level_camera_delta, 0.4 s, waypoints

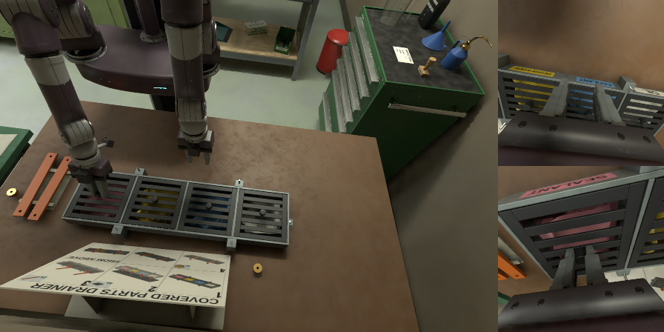R -409 748 347, -3 95 -32, 100 0 -9, 19. L -103 672 439, 0 100 0, 100 0 -9, 42. Base. Camera 812, 7 85 53, 100 -8 0

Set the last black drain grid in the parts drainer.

R500500500500500500494
